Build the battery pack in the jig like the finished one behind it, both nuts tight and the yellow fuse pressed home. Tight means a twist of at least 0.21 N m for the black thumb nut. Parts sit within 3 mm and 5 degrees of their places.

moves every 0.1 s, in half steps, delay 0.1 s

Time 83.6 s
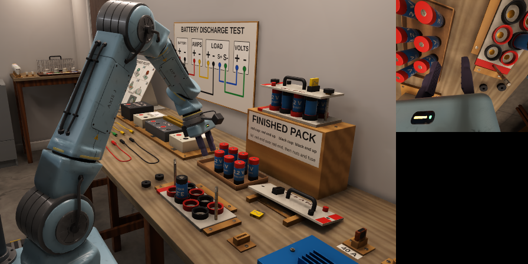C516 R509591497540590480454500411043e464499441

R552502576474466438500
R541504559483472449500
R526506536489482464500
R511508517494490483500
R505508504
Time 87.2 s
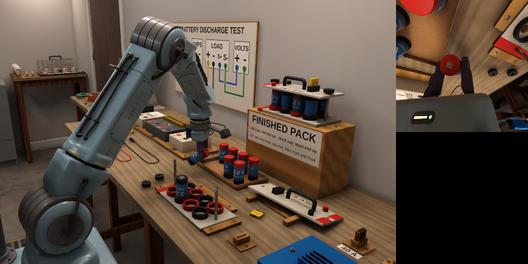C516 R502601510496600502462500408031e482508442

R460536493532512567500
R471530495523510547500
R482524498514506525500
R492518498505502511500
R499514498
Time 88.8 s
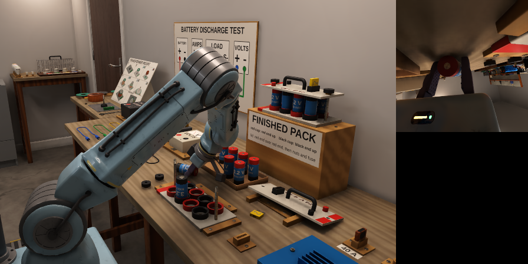C516 R492613508449582527453500412044e507523429

R495496496491500482500
R493500500479500461500e439454538
R488502503468500444500e419452555
R489500505467500438500e414460563
R492500505468500440500e421472561
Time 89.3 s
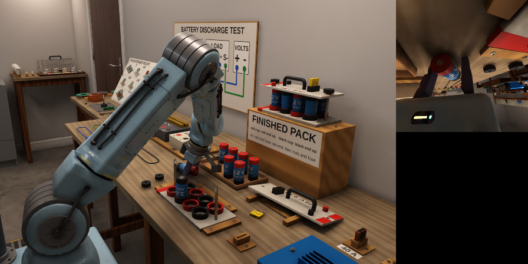C516 R491613508472595514453499412044e495515436

R493498504470500443500e419482567
R494498506470498443500
R493496504470498443500
R493496504470500443500
R492496505469500441500
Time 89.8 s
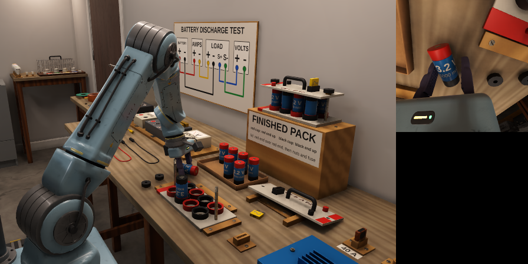C516 R489613509525596486453499412044e472510454

R490498507466500436500
R490496507466498436500
R492496505473498451500
R495496503484500468500
R498500501492500484500
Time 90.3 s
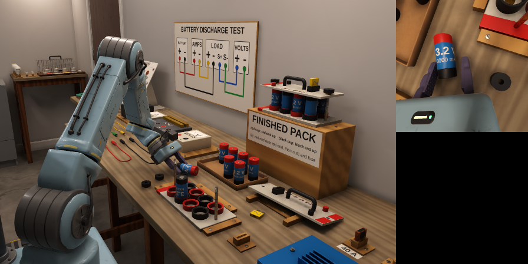C516 R486612510568564464453500412044e451519474

R498500501
hold
hold
R504504507
R509506513500500500482
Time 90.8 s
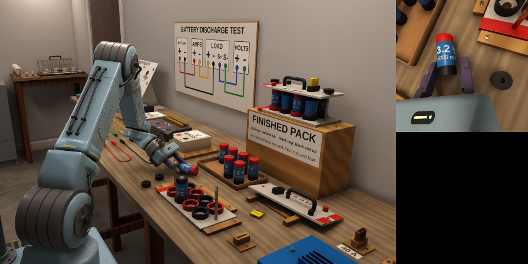C516 R486612510572558462453500412044e448521476

R507504514
R503500508
hold
hold
hold
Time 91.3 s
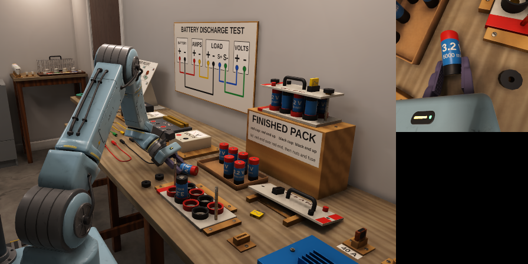C516 R487613513572558461453500412031e449522477

hold
R500500500500500500490
hold
hold
R500494500
R502486499
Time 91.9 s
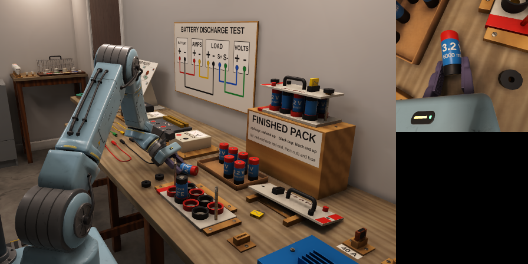C516 R487613513572558462453500412030e449522478

R501472497501500502500
R500462493504502507500
R502452477514506525500
R504448462524508544500
R506450451532510553500
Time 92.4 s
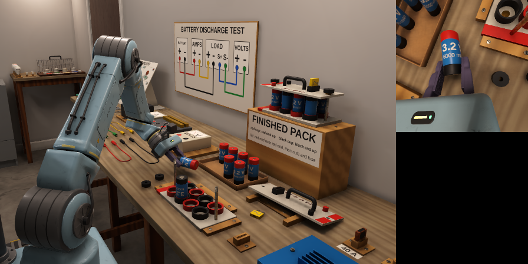C516 R487605511566565463451500413030e451515470

R503456450535512554500
R503458450536512555500
R503460453534510552500
R503464457533510547500
R502466458533510547500
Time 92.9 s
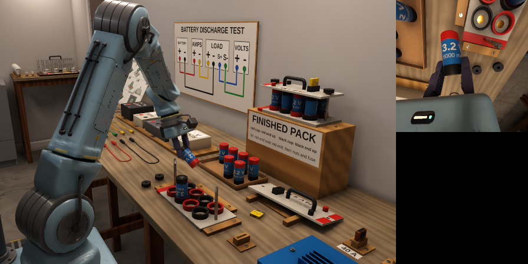C516 R489593497523596484444500417030e462498440

R503474457534510545500
R504484459536510544500
R504488459536510544500
R504492459535510542500
R505504456538510544500e534504449
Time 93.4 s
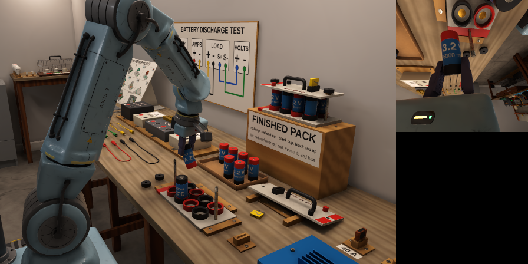C516 R489587486482597515436500423030e465492419

R505520461536508541500e549514458
R505536475523506528500
R501540490510504512500
R499534498
R499520498
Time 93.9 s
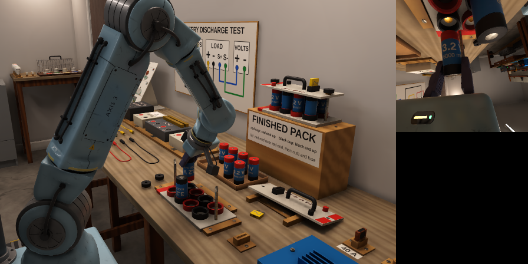C516 R490593478458582539431500427030e476495410

hold
R500502500
hold
hold
hold
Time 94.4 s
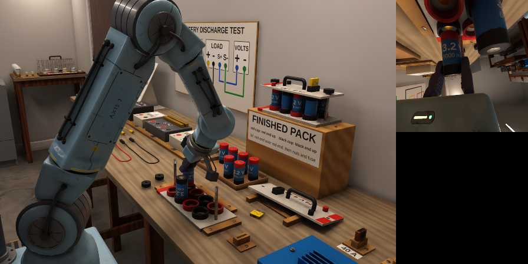C516 R490596478458582540431500427030e479496410

R499504498
R497508499500498500500
R500510500
R501510502
R500510500
R500510500
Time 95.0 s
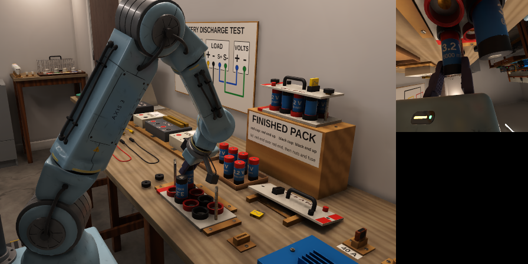C516 R490598478458582539432500427030e480497411

R500510500
R500510500
R502506499
R502502499
hold
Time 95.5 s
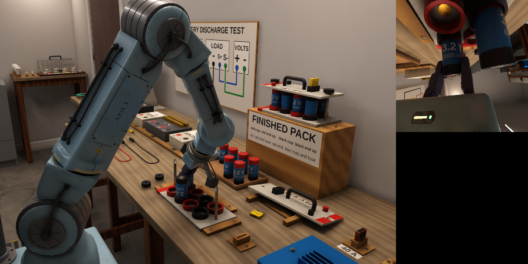C516 R490600478458582539432500427030e482499411

hold
R499500498500500500510
R496500498500500500507
R496500498
hold
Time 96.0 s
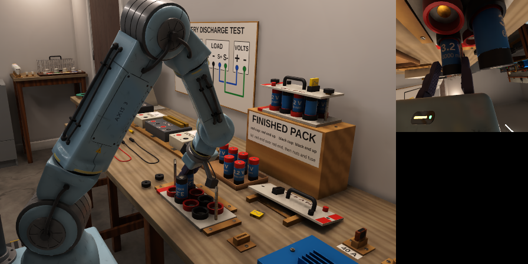C516 R490600478458582539432500427038e482498411

hold
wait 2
R500490500
R500478500
R502462503498500497500
R508452512493498493500
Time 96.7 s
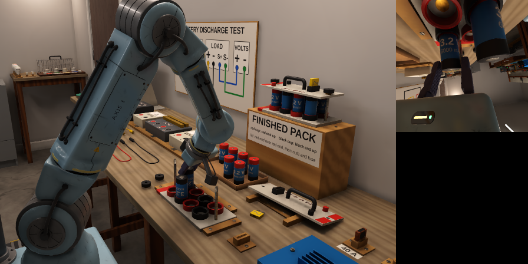C516 R490597478458582539432500427038e480497410

R521458532481490479500
R535474554470484465503
R541490566465482458500
R545498569465482454500
R548502569466480451500
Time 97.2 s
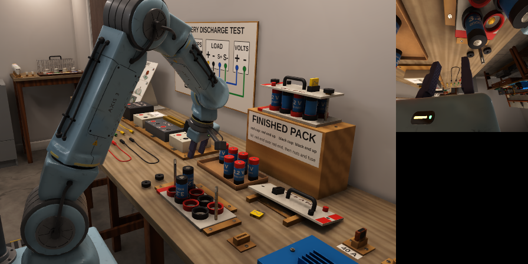C516 R497589490479597515441500419041e473495421

R547504572466480448500
R550506577467478443500
R554506582467476438500
R559506590467474431503
R564506599470472424500
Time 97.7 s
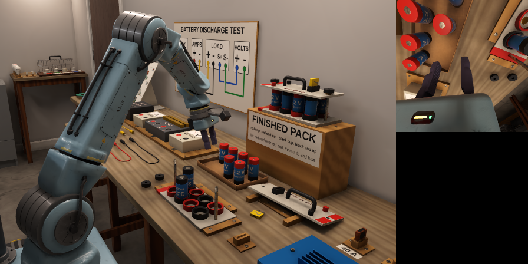C516 R511590510531594486458500409041e470504446

R561504597472474425500
R550504584478476433500
R534506559486482452500
R517510530494490476500
R508510509498496489500
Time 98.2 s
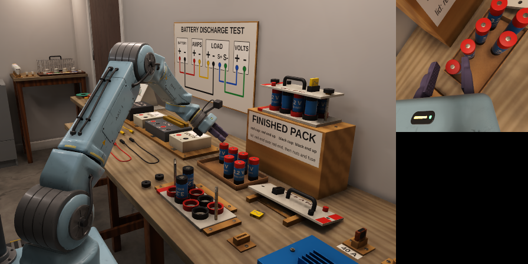C516 R524591531578560481477500403044e460520473

hold
R500504500
hold
hold
hold
R500512500
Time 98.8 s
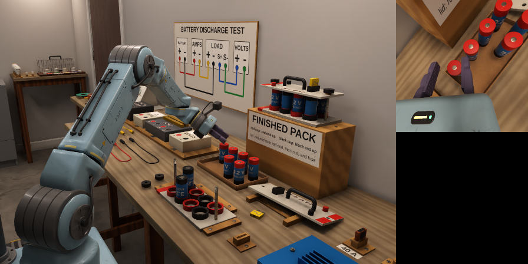C516 R524592532580558482478500403044e459522474

R502524499
R502536499
R500540500
R499534503
R501522504500500500482
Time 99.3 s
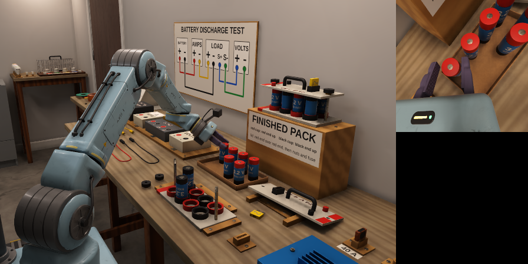C516 R524599531580558481477500403044e460525477

R501510504
R501502504
hold
hold
hold
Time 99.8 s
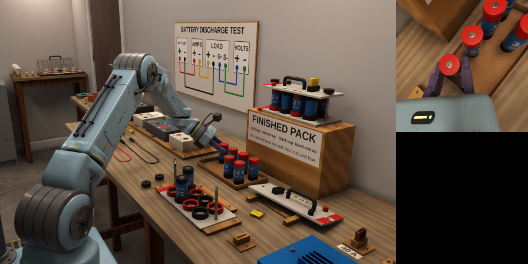C516 R524602532580558481477500403031e460527478

hold
R500498500500500500490
hold
hold
R500500500
R500496500
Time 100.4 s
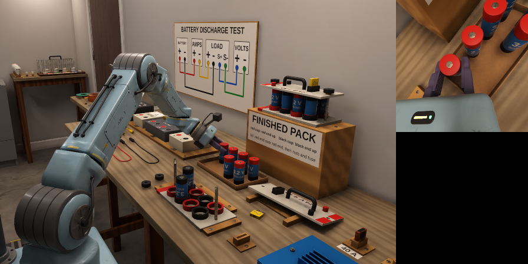C516 R524602532579558481477500403031e460527478

R500490500
R499480498501500502500
R496470498501500504500
R486468490505504518500
R471474478511508538500
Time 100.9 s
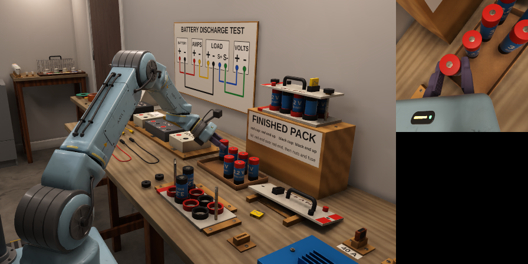C516 R524598532579559482478500403031e460525476

R457484464518512560500
R443496453522514578500
R438506452527514585500
R436516453530514583500
R438524457531514580500
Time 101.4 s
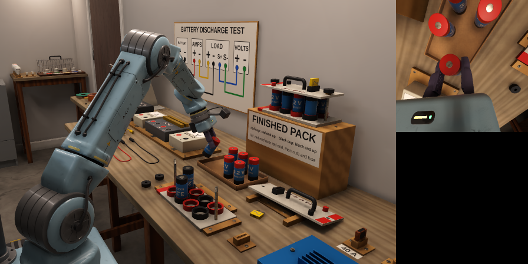C516 R512595522532594489468500405031e472513458

R441532457530514576500
R442540459532514575500
R447544463532514567500
R455544467529512560500
R469536477520508542500
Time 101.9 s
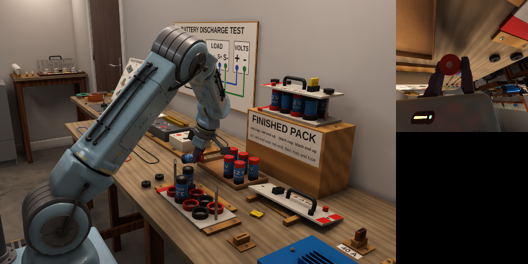C516 R496604511466592517457500410031e494514436

R485528488510506522500
R492520495
R499512498501500502500
R502506499
hold
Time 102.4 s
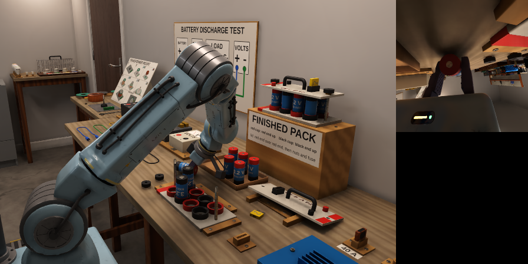C516 R492611508449582527453500412031e504521430

R500500500
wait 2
R500502500
R500506500
R500508500
R500508500500500500513
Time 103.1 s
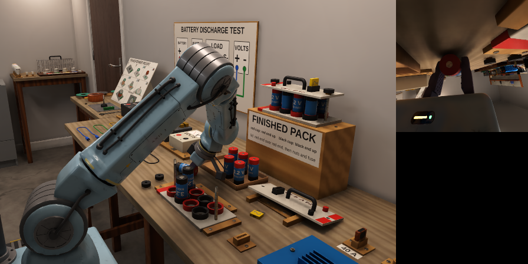C516 R492612508449582527453500412031e504521430

R499504498
R498502497
R497498495498500494500
R495496496493500486500
R490498499481500467500e444462532
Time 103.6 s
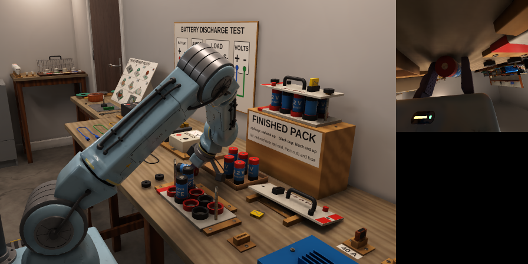C516 R492613508451583527453500412044e504521430

R491502504469500446500e421454551
R491500504466500436500e413458561
R493500504468500440500e422472560
R493500504470500443500e422482563
R494500506471498445500
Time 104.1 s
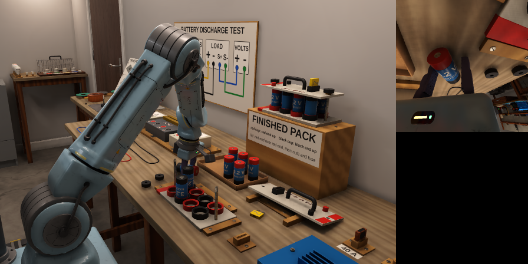C516 R490613508492600503453499412044e486511443

R493498504471498445500
R496496505470500443500
R493496504469500441500
R492496505466500436500
R490496507465500435500
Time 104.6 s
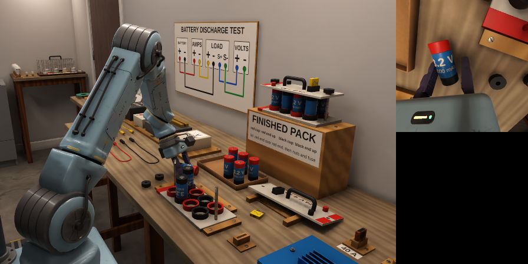C516 R488613509542588477453500412044e463511462

R490496507473498448500
R493496504482498464500
R498498501490500480500
hold
hold
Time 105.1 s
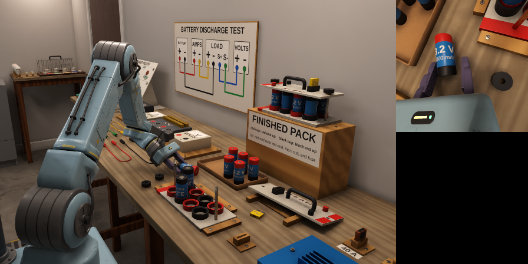C516 R486612510572558462453500412044e447520476

hold
R504504507
R510504515500498500482
R509504513
R503502508
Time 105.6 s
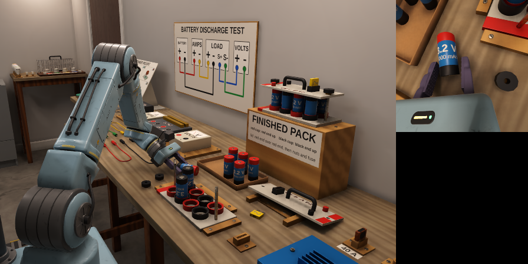C516 R487612512572558462453500411041e447522477

hold
R501500502
hold
R500500500500498500490
hold
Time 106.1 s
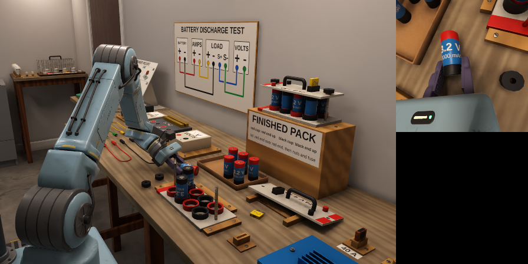C516 R488613513573558462454500411031e448522478

hold
R500494500
R500486500
R501474497501502502500
R502462492503504505500
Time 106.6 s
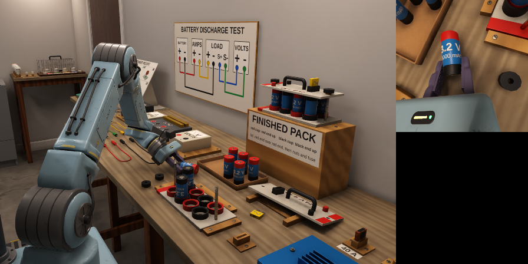C516 R488611513573558463454500411030e447521477

R507448474509508518500
R513438454519512533500
R517434434528518544500
R519432426534522552500
R519434426537522553500
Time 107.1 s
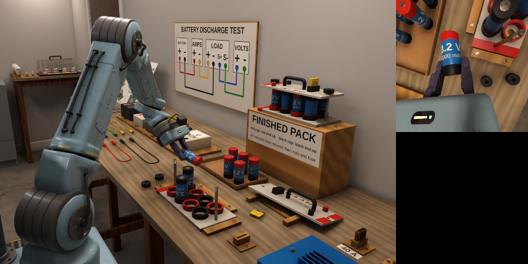C516 R490596502550580467445500417030e454506459

R518440429539520549500
R516446430538520547500
R518456429539522546500
R519470430543522544500
R519486430543520541500
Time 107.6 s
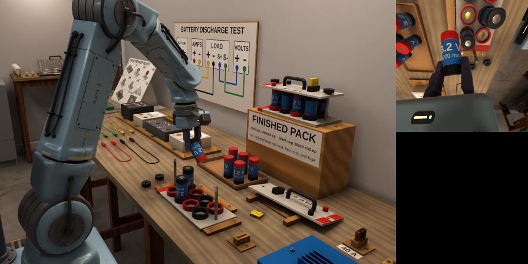C516 R495581482505600496430500429030e457491425

R520512432545520540500
R520534435546520537500
R522542438543520534500
R519546442540518529500
R513546458532514520500
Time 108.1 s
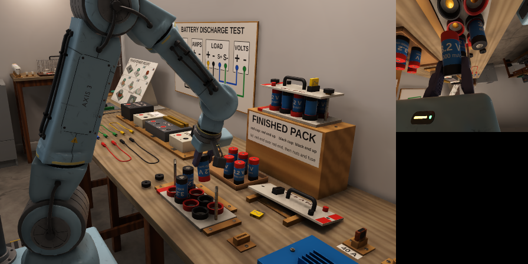C516 R501588464474589538418500443030e461489410

R506538477518508510500
R502526492
R500516500
R500506500
R500502500
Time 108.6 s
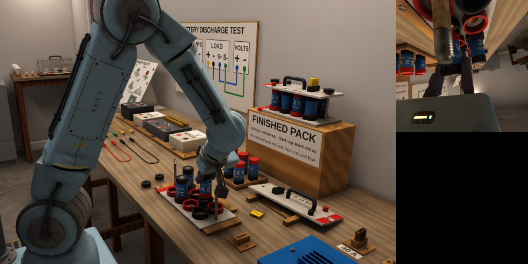C516 R502595460471582549415501448030e471492407

hold
hold
R500498500501500502500
hold
hold
R500502500
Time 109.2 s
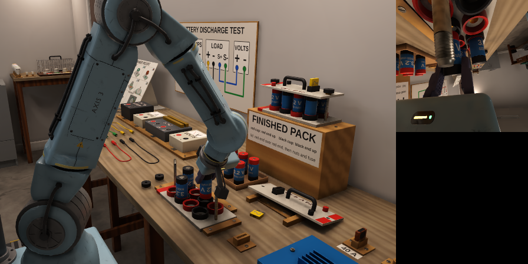C516 R502596460470582549415500448030e471493406

R499506498
R499508498
R500508500
R500510500
R500510500
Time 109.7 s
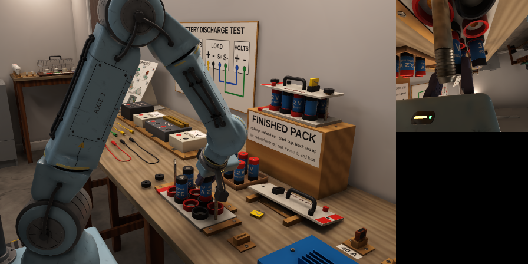C516 R502597460470582549415500448030e472493407

R500510500
R500512500
R499510498
hold
hold
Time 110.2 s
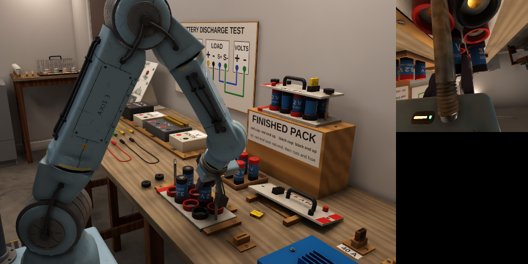C516 R502600460470582549415500448030e475494407

R499498498500500500510
R496498498500500500507
hold
hold
hold
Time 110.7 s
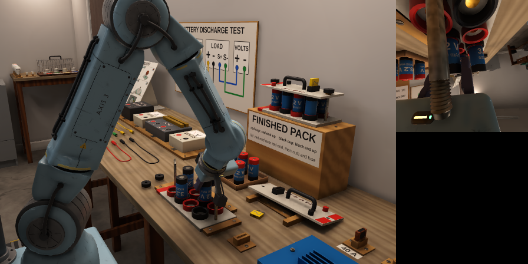C516 R502600459470582549415500448038e474494407

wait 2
R500490500
R500478500
R502464503496500498500
R506456513491500497500
R514464536477498486500
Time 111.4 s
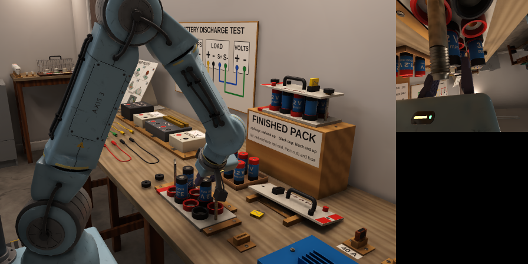C516 R502596460471582548415500448038e471492407

R524478558462498479503
R528490572456500473500
R531498573455500472500
R531504573455500472500
R532504575454500470500
